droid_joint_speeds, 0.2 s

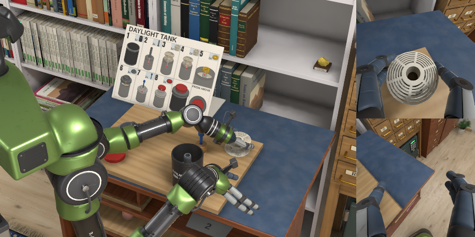R joints 13 -1 133 32 -80 92, 571 -299 141, 69 -31 -66, -41 -91 0, 124, tips 0 -71 145, 12 70 146, -12 70 147. L joints -18 39 58 42 -48 68, 831 -54 56, 78 -7 -62, -9 -100 0, 72, tips 0 44 146, 12 -47 147, -12 -44 146. Torso joints 570. Camera -373 -1104 1313, 53 61 -59, 75 -66 -1

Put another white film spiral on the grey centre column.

[0.00, 0.00, 0.00, 0.00, 0.00, 0.00, 0.02, 0.000, 0.000, 0.000, 0.000, 0.000, 0.000, 0.000, 0.000, 0.000, 0.00, 0.01, 0.20, -0.12, -0.15, 0.19, 0.56, 0.000, -0.009, -0.005, 0.000, 0.016, -0.001, 0.000, 0.011, 0.000, 0.000]
